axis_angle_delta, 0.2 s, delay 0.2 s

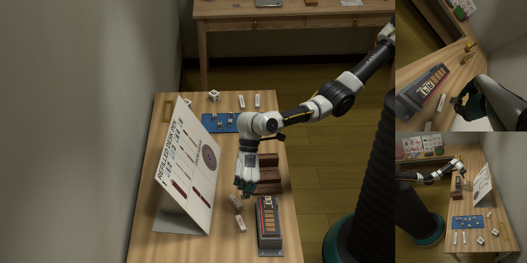R 677 -234 143, 20 -10 -97, 57 82 3, 4, tips 15 34 124, 16 60 125, 7 45 63, -11 43 56, -22 42 51. Base. Camera 1350 467 1237, -44 -62 -65, -79 62 -5

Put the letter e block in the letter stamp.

position: 0.4 9.0 -0.7; rotation: -0.03 0.47 -0.88 4.3; gripper: 0.0; thumb: 0.1 1.0 -0.3; index: 0.1 -1.1 -0.3; ring: 0.0 0.0 0.0; little: 0.0 0.0 0.0
base: 0.0 0.0 0.0
